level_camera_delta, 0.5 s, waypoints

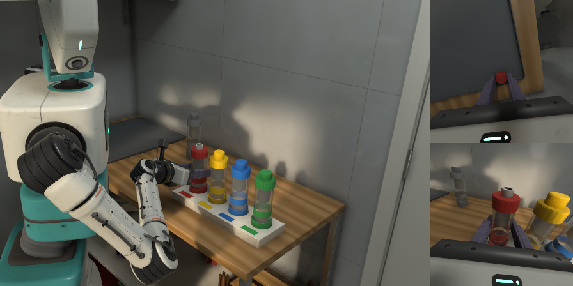R -24 601 1213, 60 31 74, 78 0 -63, 50. L -592 672 1695, 0 100 1, -79 0 -61, 33. Camera 1547, 1 38 92, 100 -4 0

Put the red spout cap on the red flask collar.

R500500500500500500488 L598439411500500500488
